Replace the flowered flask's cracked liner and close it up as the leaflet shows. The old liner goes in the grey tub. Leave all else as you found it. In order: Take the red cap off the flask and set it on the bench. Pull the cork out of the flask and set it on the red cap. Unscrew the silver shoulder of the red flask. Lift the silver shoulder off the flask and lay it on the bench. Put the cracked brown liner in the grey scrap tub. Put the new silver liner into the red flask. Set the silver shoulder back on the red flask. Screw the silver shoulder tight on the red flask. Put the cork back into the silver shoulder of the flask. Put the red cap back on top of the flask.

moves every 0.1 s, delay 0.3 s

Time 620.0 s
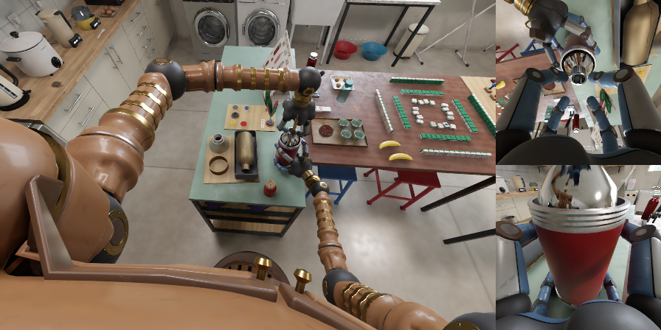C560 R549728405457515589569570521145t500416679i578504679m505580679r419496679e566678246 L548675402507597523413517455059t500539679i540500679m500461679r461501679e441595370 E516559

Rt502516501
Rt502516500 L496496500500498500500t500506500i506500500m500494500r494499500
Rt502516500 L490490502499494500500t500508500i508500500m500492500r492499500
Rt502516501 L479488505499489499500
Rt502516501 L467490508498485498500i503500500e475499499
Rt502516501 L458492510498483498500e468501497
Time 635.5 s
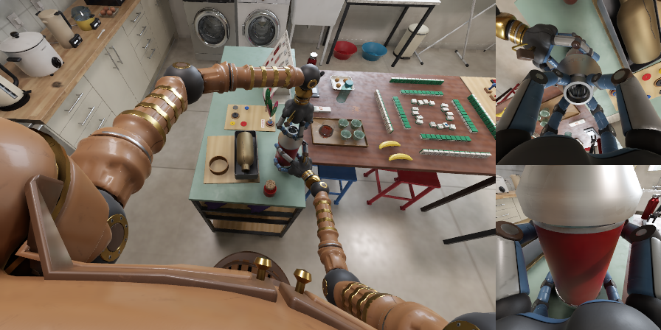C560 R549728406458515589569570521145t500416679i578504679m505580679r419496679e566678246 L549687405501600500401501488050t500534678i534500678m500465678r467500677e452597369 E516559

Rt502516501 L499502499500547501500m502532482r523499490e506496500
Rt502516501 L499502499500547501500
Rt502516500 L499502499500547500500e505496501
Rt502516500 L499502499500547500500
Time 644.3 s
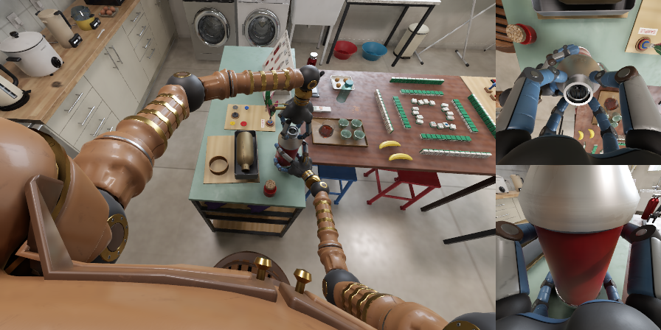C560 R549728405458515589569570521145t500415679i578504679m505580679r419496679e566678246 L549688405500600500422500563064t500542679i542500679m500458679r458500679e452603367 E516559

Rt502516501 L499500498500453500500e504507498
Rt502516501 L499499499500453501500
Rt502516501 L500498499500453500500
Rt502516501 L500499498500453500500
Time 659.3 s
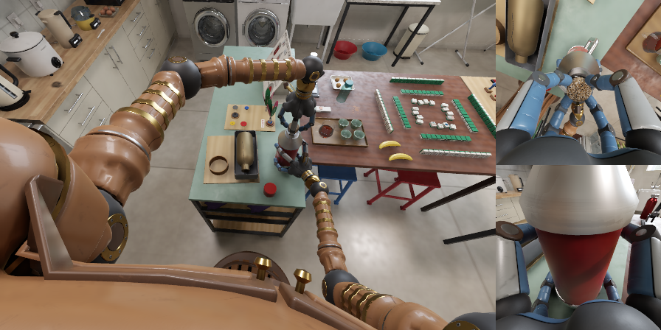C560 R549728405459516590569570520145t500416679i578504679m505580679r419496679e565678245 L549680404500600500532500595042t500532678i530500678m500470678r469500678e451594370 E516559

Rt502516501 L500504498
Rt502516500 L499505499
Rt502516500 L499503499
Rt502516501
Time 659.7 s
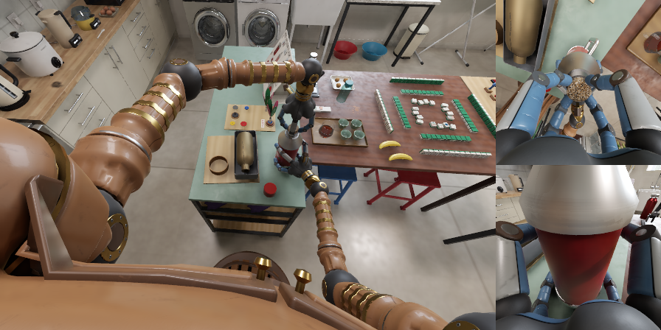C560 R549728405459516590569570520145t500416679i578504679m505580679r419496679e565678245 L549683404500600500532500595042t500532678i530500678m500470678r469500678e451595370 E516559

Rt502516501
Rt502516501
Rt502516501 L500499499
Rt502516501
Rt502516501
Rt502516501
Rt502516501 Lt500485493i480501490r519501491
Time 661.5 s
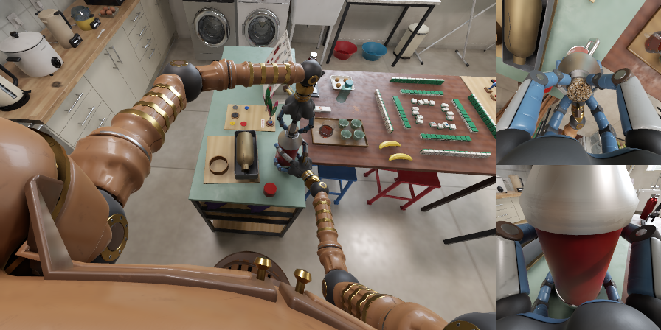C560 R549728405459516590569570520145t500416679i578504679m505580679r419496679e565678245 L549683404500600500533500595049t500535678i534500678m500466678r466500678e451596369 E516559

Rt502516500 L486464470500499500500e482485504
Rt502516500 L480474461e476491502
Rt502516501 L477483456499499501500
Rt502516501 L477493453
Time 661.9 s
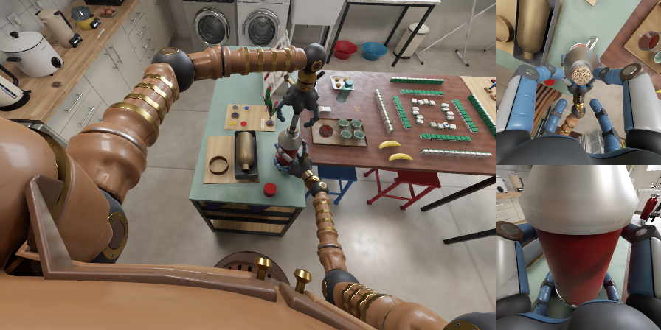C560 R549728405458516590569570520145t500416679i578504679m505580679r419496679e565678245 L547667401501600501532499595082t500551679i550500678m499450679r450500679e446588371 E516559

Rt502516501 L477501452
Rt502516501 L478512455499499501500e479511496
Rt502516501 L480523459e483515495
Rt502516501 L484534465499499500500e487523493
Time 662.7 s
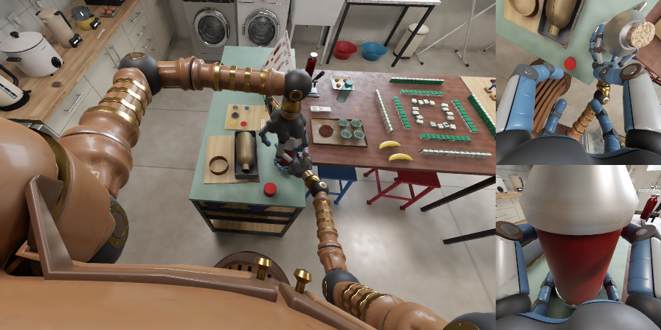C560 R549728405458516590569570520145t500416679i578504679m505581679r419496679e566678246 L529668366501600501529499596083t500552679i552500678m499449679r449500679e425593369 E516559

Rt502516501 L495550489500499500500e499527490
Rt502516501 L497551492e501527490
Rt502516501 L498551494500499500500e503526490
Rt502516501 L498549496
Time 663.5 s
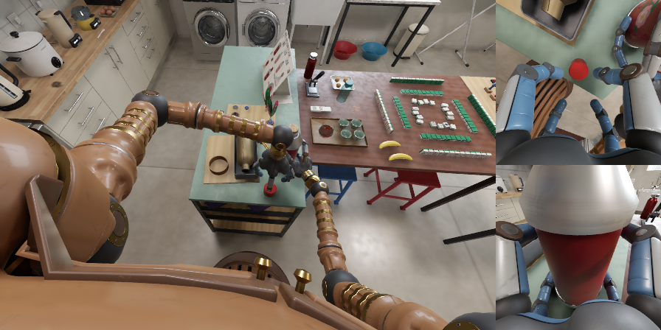C560 R549728405459516590569570520145t500416679i578504679m505581679r419496679e565678246 L524712356499600499526501597083t500551679i552500678m499449679r449500679e425615361 E516559

Rt502516501
Rt502516500
Rt502516500 L500499499
Rt502516501
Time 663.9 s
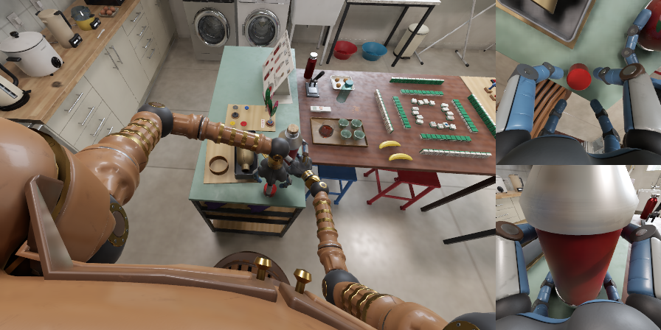C560 R549728405458516590569570520145t500416679i578504679m505581679r419496679e565678246 L524725356500600500526500597083t500551679i552500678m499449679r449500679e426622358 E516559

Rt502516501
Rt502516501 L500502499t500499500m501501500
Rt502516501 L501511499i499500501r501500500
Rt502516501 L502521499
Rt502516501 L502525499i499500500
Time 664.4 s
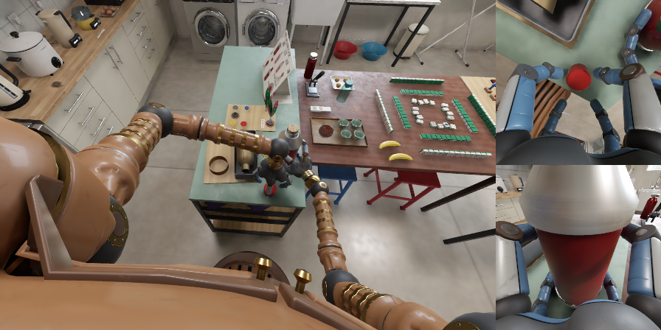C560 R549728405458516590569570520145t500416679i578504679m505581679r419496679e565678246 L524726356500600500526500597083t500551679i552500678m500449679r449500679e426622358 E516559

Rt502516501 L502525499
Rt502516501 L501521499
Rt502516501 L500516499t500496500i496500500m500504500r503500500
Rt502516500 L499508499t500491500i491500500m500510500r509500500
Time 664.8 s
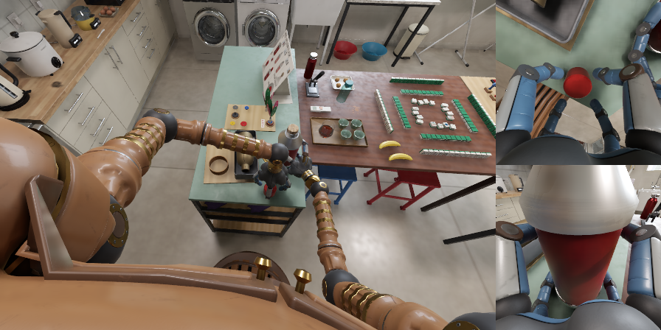C560 R549728405458516590569570520145t500416679i578504679m505581679r419496679e565678246 L525735356500600500525500597081t500551679i551500679m500450679r450500679e428626356 E516559

Rt502516500 Lt500488500i488500500m500513500r512500500
Rt502516501 Lt500499500i499500500m500502499r501500500
Rt502516501 L500499499500501500500t500493498i490500497m500511496r510500497
Rt502516501 Lt500485494i480500492m500521491r520500492
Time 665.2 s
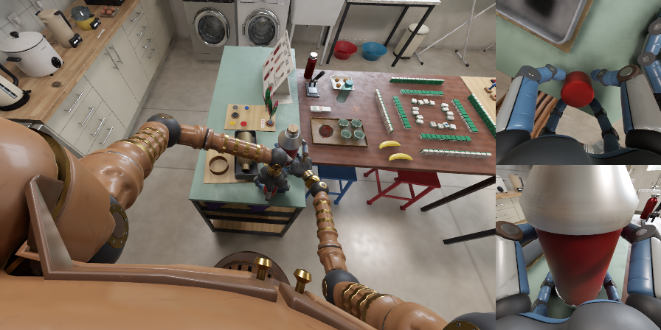C560 R549728405459516590569570520145t500416679i578504679m505581679r419496679e565678246 L525741356500600500526500597068t500544679i545500679m500456679r455500679e429629354 E516559

Rt502516501 L500499499500500500500t500477490i470500486m500530486r530500486
Rt502516501 Lm500529486r528500487
Rt502516501
Rt502516501
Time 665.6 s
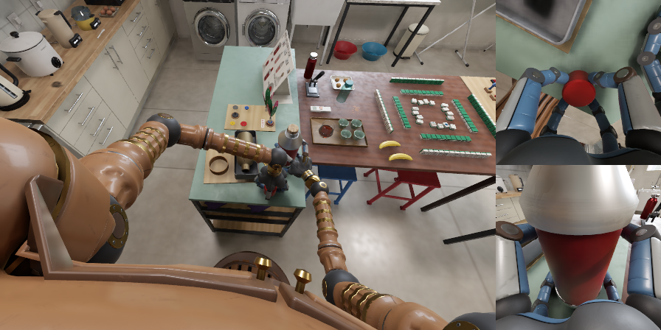C560 R549728405458516590569570520145t500416679i578504679m505581679r419496679e565678246 L525741356500600500526500596057t500539678i538500677m500462677r461500678e429629354 E516559

Rt502516501
Rt502516501 L500497499500499500500
Rt502516500 L500485499500498500500
Rt502516500 L500470499500498500500
Rt502516501 L500456499500496500500e494480511
Rt502516501 L500448499500495500500
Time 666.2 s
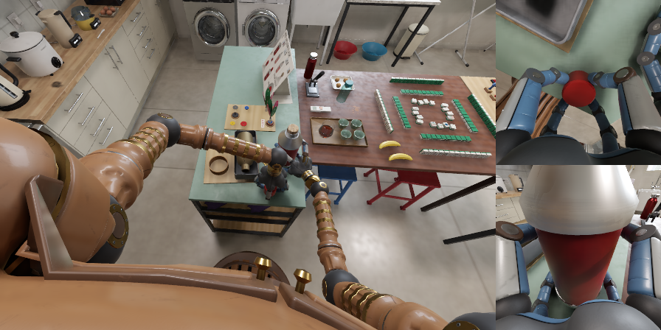C560 R549728405458516590569570520145t500416679i578504679m505581679r419496679e565678246 L525740355500600500525500597056t500538678i537500677m500463677r462500677e429629354 E516559

Rt502516501 L500445499500494501500
Rt502516501 L500445499500494501500
Rt502516501 L501444500499494501500
Rt502516501 L501444500499494500500
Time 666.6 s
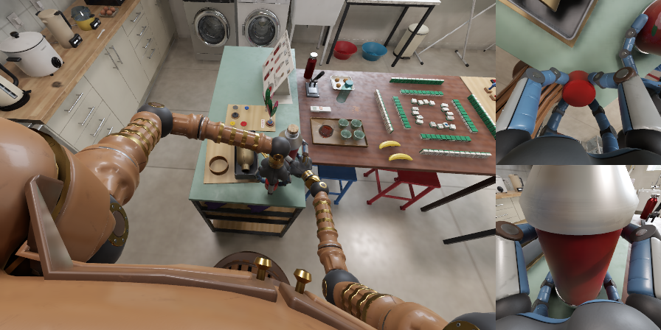C560 R549728405458516590569570520145t500416679i578504679m505581679r419496679e566678246 L525720356501600501519499598056t500538678i537500677m500463677r462500677e425622358 E516559

Rt502516501 L501445501499494500500
Rt502516500 L502445503500494501500e502475511
Rt502516500 L503444505500494501500e505474511
Rt502516501 L504445506499493501500e506474510
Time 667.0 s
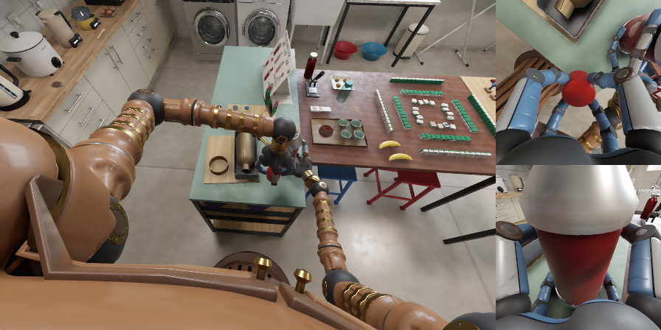C560 R549728405458516590569570520145t500416679i578504679m505581679r419496679e566678246 L525696356501600501510499600056t500538678i537500677m500463677r462500677e422613362 E516559

Rt502516501 L506446509499493501500e507474510
Rt502516501 L508447512499493500500e509475509
Rt502516501 L510448517500493500500e511474509
Rt502516501 L512452524500492501500e515473509
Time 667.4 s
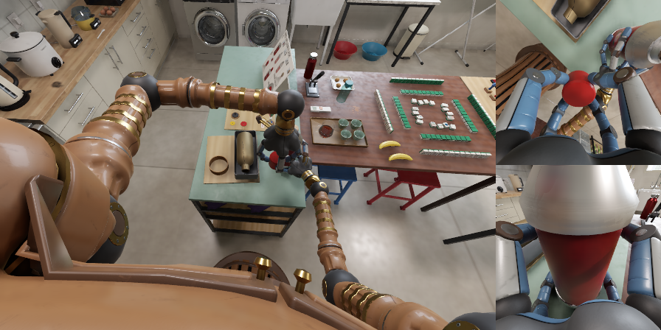C560 R549728405459516590569570520145t500416679i578504679m505581679r419496679e566678246 L527672359500600500500500600056t500538678i537500677m500463677r462500677e422602366 E516559

Rt502516501 L516460531500492501500e519475508
Rt502516501 L520469537500492500500
Rt502516501 L522482543500493500500
Rt502516501 L523496546500493500500
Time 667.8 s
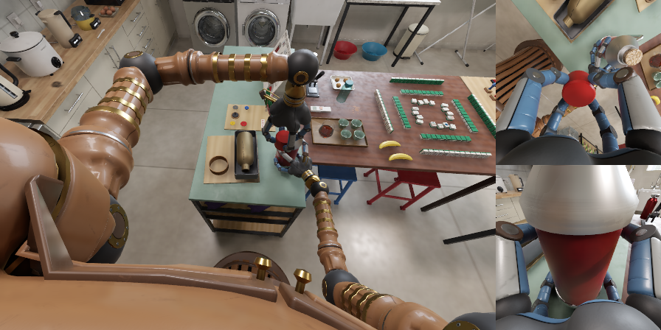C560 R549728405458516590569570520145t500416679i578504679m505581679r419496679e566678246 L531651368500600500488500599056t500538678i537500677m500463677r462500677e427590370 E516559

Rt502516500 L523508547501493500500e530496502
Rt502516500 L522517544501493499500e528502500
Rt502516501 L519529538502492499500e526510498
Rt502516501 L515540530502492499500e522518496
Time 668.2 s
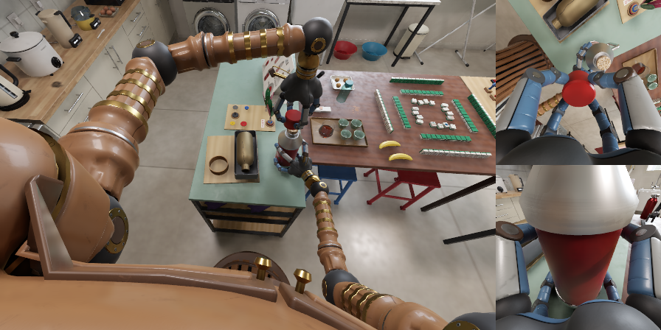C560 R549728405458516590569570520145t500416679i578504679m505581679r419496679e565678246 L541645387500600499477501597056t500538678i537500677m500463677r462500677e437585372 E516559

Rt502516501 L509545519502493500500e517521495
Rt502516501 L504544510502494500500e512521495
Rt502516501 L502535504502496499500
Rt502516501 L500523500
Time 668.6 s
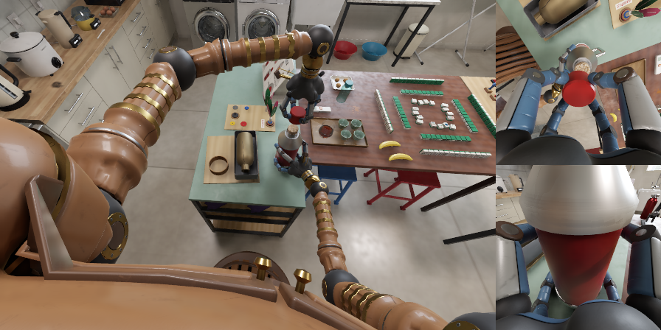C560 R548728405459516590569570520145t500416679i578504679m505580679r419496679e565678245 L548659403500600499466501594056t500538678i537500677m500463677r462500677e448588371 E516559

Rt502516501 L499511498
Rt502516501
Rt502516501 L499500499i474501488r527499487
Rt502516501
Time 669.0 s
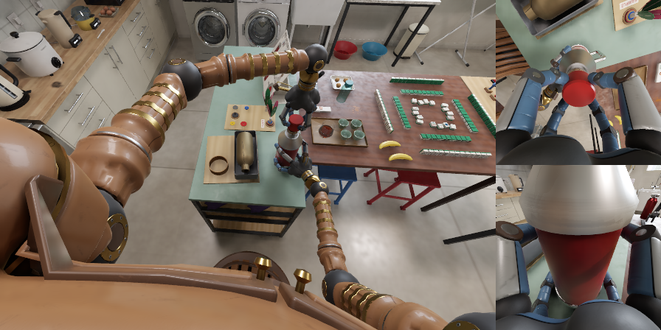C560 R549728405459516590569570520145t500416679i578504679m505580679r419496679e565678245 L549672405500600499462500592056t500538678i537500677m500463677r462500677e451595369 E516559

Rt502516500
Rt502516500
Rt502516501 L500500498
Rt502516501 L500501497
Rt502516501 L500503497
Rt502516501 L499503498
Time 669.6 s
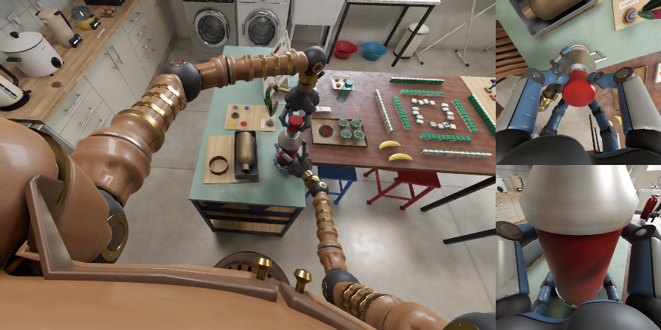C560 R549728405459516590569570520145t500416679i578504679m505581679r419496679e565678245 L549673405500600500462500592056t500538678i538500677m500463677r462500677e451596369 E516559

Rt502516501 L499504498
Rt502516501 L499504499
Rt502516501 L500504499
Rt502516501 L500503499
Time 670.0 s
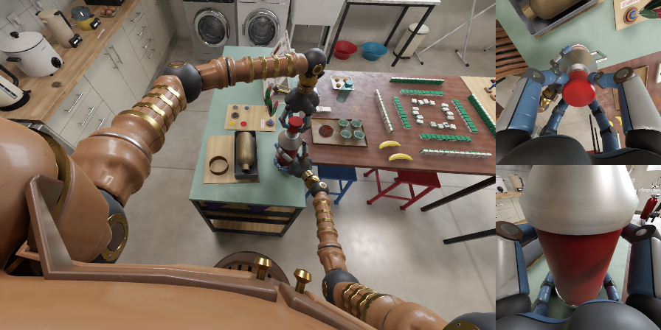C560 R549728405459516590569570520145t500416679i578504679m505580679r419496679e565678245 L549674404500600500462500592056t500538678i538500677m500463677r462500677e451597369 E516559

Rt502516501 L500503498
Rt502516500 L499504498
Rt502516500 L499504499500505500500
Rt502516501 L499504499500512500500
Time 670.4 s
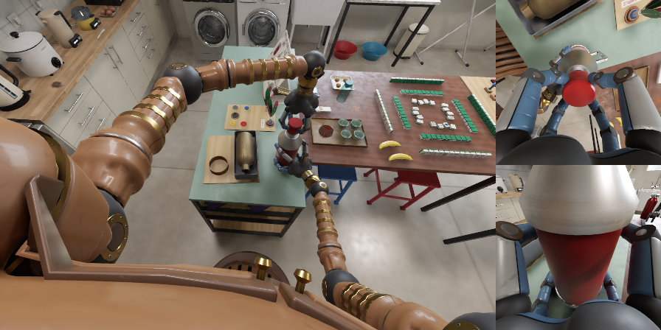C560 R549728405458516590569570520145t500416679i578504679m505580679r419496679e565678245 L549676405500600500462500592056t500538678i538500677m500463677r462500677e451598369 E516559

Rt502516501 L500503499500517500500
Rt502516501 L500502498500519500500e504496501
Rt502516501 L500500498500519500500
Rt502516501 L500500499501519500500
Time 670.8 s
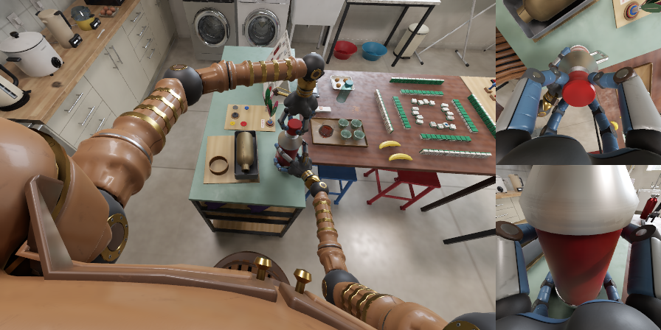C560 R549728405459516590569570520145t500416679i578504679m505581679r419496679e565678245 L549678404500600500470500595056t500538678i538500677m500463677r462500677e451599369 E516559

Rt502516501 L500500499500519500500
Rt502516501 L500500499500519500500
Rt502516501 L500501499500518499500
Rt502516501 L500502499500518499500e504497501
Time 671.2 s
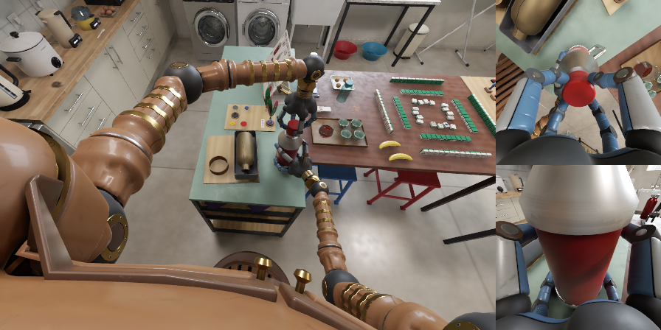C560 R549728405459516590569570520145t500416679i578504679m505580679r419496679e565678245 L549679404500600500499500600056t500538678i538500677m500463677r462500677e452597369 E516559

Rt502516500 L500504499500514500500
Rt502516500 L500504499
Rt502516501 L500505498
Rt502516501 L499505498
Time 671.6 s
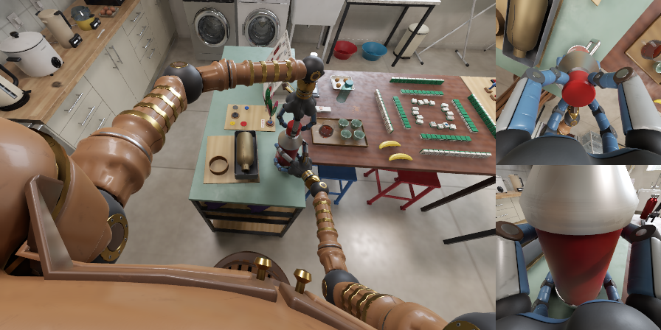C560 R549728405459516590569570520145t500416679i578504679m505581679r419496679e565678245 L549680404500600500527500596056t500538678i538500677m500463677r462500677e452596369 E516559

Rt502516501 L499505498
Rt502516501 L500505499
Rt502516501 L500505499
Rt502516501 L500506498
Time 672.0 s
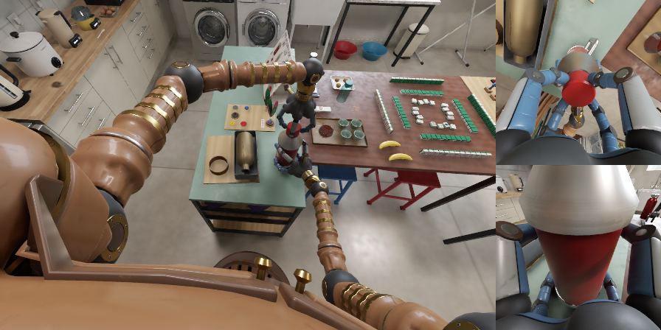C560 R549728405459516590569570520145t500416679i578504679m505581679r419496679e565678245 L549683404500600500532500595056t500538678i538500677m500463677r462500677e452597369 E516559

Rt502516501 L500508499
Rt502516500m480472497 L500510499
Rt502516500 L500500499i473500488r527501488
Rt502516501
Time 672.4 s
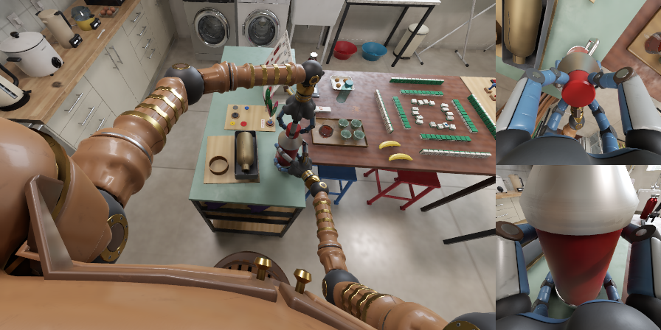C560 R549728406459516590569570520145t500416679i578504679m505581679r419496679e566678246 L549684405500600500532500595056t500538678i538500677m501463677r462499677e452598369 E516559

R500499499t502516501
Rt502516501
Rt502516501
Rt502516501
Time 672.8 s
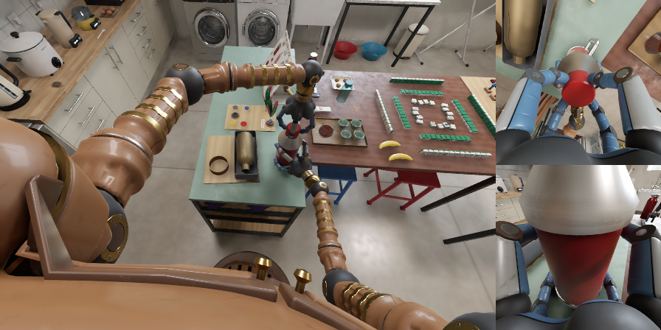C560 R549728406458516590569570520145t500416679i578504679m505581679r419496679e565678246 L549684405500600500532500595056t500538678i538500677m501462677r462499677e452598369 E516559

Rt502516501
Rt502516501 L500499498
Rt502516500
Rt502516500
Rt502516501
Rt502516501
Rt502516501 L501498499
Rt502513501i475488497m486473498r526513498 L501499499500501500500t500482493i475501489m500526489r525500489
Rt501506501i489493500m493488500r511507500 Lt500492497i488500496m500512496r512500496
Rt500499500i500500501m500501500r500501500 L500499498500499500500t500501500i500500501m500501500r500500501
Ri501499500r499501500 Li501500500m500499500r499500500
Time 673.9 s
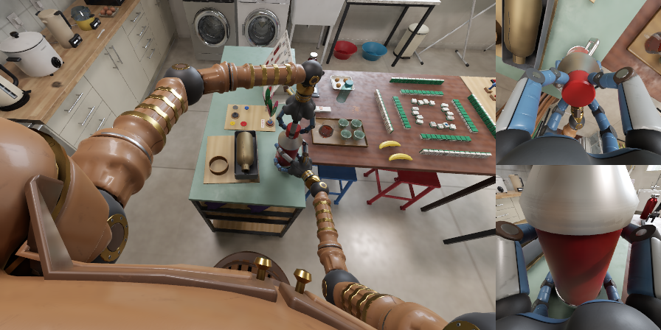C560 R549728405458516590569570520145t500416679i578504679m505581679r419496679e565678246 L549684404500600500532500595056t500538678i538500677m501462677r462500677e452598369 E516559

Rt500499500i501499500m499501500r498501500 L500499499500501500500t500501499i501500499m500499499r499500499
Rt500498500i501498500m498502500r498501500 Lt500501499i501500499m500498499r498500499
Rt500496500i503498500m498504500r496501500 Lt500500499i499500500m500500499r500500499
Rt500490500i513496500m496510500r489503500 L499492499t500506500i506500500m499493500r494500500
